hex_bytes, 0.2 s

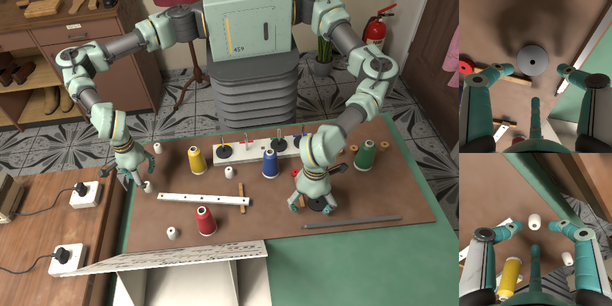R -378 798 598, 0 100 0, -30 0 95, 50, tips 0 -33 147, 29 16 147, -28 16 147. L 139 835 490, 0 100 0, 77 0 -63, 80, tips 0 48 146, 42 -24 147, -42 -24 147. Base. Camera 878, -9 76 64, 99 12 0

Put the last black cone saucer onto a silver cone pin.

800800800800800800A5780080080080080080080080080086F82C7598007FF5586FB800800800800800800800800800800800800
